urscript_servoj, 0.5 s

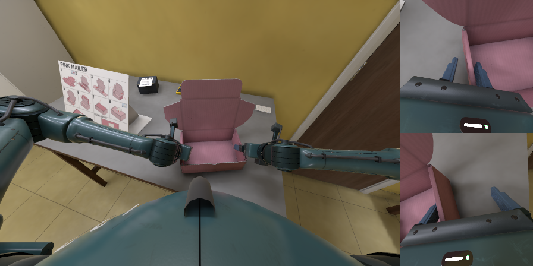R joints 70 62 -102 132 20 -67 95, 429 -209 889, 65 4 -75, -6 -99 -11, 108. L joints 83 32 -111 126 30 -79 90, 427 79 898, 62 -6 -78, -26 -96 -14, 40. Torso joints 415. Base. Head 0 48. Camera 107 0 1341, 67 0 -74, 0 -100 0
servoj([1.2166, 1.0769, -1.7729, 2.3079, 0.3474, -1.1666, 1.6634]) # right
rq_move(4) # right
servoj([1.4442, 0.5607, -1.9338, 2.2017, 0.5306, -1.3854, 1.5637]) # left
rq_move(163) # left
set_torso([0.415])
set_base([0.000, 0.000, 0.0000])
set_head([0.0001, 0.8362])

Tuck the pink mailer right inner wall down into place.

servoj([1.2132, 1.0381, -1.7438, 2.2361, 0.3664, -1.2392, 1.7401]) # right
rq_move(7) # right
servoj([1.5005, 0.5528, -1.9382, 2.0157, 0.6028, -1.1387, 1.3579]) # left
rq_move(165) # left
set_torso([0.413])
